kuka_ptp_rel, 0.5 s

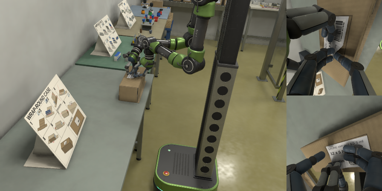R joints -17 -2 95 53 -60 113, 479 24 124, 11 32 -94, -31 -89 -34, 40, tips 0 -29 129, 12 28 131, -12 28 131. L joints -36 -5 105 -1 -106 39, 435 35 133, 58 9 -81, -82 1 -58, 0, tips 0 5 145, 12 -7 147, -12 -9 146. Torso joints 817. Base. Camera 163 1673 908, 11 -87 -49, -98 -16 6

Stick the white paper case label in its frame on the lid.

R: PTP_REL {A1 2.01, A2 0.15, A3 -1.00, A4 1.12, A5 -1.14, A6 -2.12}
L: PTP_REL {A1 0.03, A2 0.04, A3 -0.03, A4 0.02, A5 -0.06, A6 -0.03}
